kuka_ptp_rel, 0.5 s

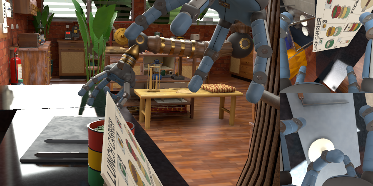R joints 49 -12 -57 103 9 -67 55, 598 -10 110, 45 35 -82, 62 -79 0, 146, tips 0 -77 179, 109 0 179, 0 88 179, 26 0 113. L joints 106 108 -136 127 14 -30 136, 413 702 355, 54 29 -79, -27 -83 -49, 195, tips 0 110 179, 110 0 179, 0 -110 179, -110 0 179. Torso joints 603. Camera 509 1239 404, -3 -98 -19, -100 3 2

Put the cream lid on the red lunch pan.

R: PTP_REL {A1 0.82, A2 0.49, A3 5.27, A4 -1.43, A5 3.40, A6 0.22, A7 -5.05}
R: GRIP(145.4)
L: PTP_REL {A1 0.02, A2 -0.02, A3 -0.02, A4 -0.08, A5 -0.01, A6 0.10, A7 -0.02}
